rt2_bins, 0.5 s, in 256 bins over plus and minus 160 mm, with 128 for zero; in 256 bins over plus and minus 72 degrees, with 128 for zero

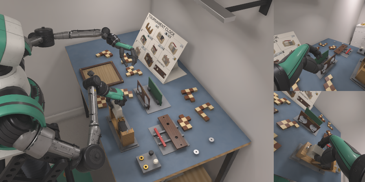R 434 4 149, -1 -5 -100, 100 0 -1, 27, tips 16 25 124, 24 67 125, 6 67 126, -10 42 56, -22 42 51. L 594 221 206, -5 -63 -77, -88 39 -26, 22, tips 15 -28 124, 24 -65 125, 7 -66 125, -10 -40 66, -22 -38 60. Base. Camera 197 -835 1096, 28 66 -70, 92 -39 0

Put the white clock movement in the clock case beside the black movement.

0 128 128 96 128 128 128 224 128 128 128 128 128 128 128 128 128 128 128 128 128 128 128 128 128 128 128 128 128 197 128 128 128 128 128 128 128 128 128 128 128 128 128 128 128 128 128 128
